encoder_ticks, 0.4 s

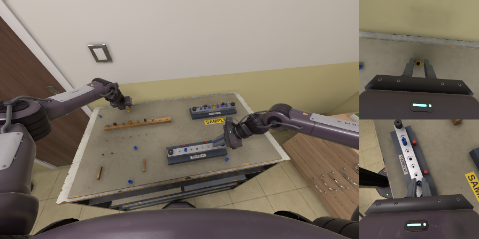R joints 100 73 -121 115 -42 18 -130, 425 -191 89, 7 59 -81, 99 -12 0, 13. L joints 87 35 -109 54 -45 -5 -60, 733 336 59, 49 7 -87, 14 -99 0, 27. Torso joints 797. Base. Head -2 50. Camera 134 -3 624, 64 -2 -77, -3 -100 0
3188,2877,675,3360,1565,2253,573,13,3034,2452,808,2659,1536,1994,1363,27,797,0,0,2048,2029,2614

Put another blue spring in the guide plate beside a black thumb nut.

3177,2873,672,3356,1576,2249,568,0,3008,2439,805,2632,1560,1999,1355,32,797,0,0,2048,2030,2614
